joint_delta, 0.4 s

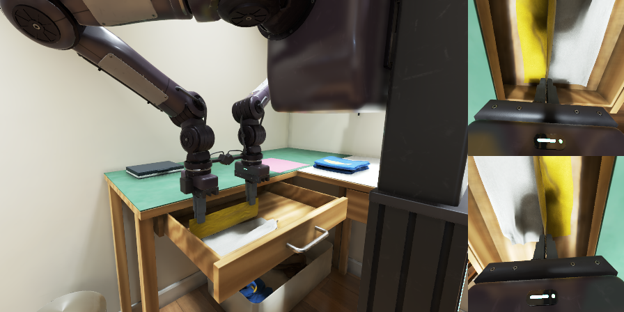R joints 87 6 -122 110 -60 -13 101, 297 -5 774, 0 0 -100, 100 0 0, 2. L joints 86 47 -126 125 -58 -24 72, 295 183 775, 0 0 -100, -100 0 0, 2. Torso joints 725. Base. Camera -169 450 1031, 76 -63 -17, -64 -77 0

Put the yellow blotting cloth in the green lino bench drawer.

R462485476485519464499501 L439504502483529453471501
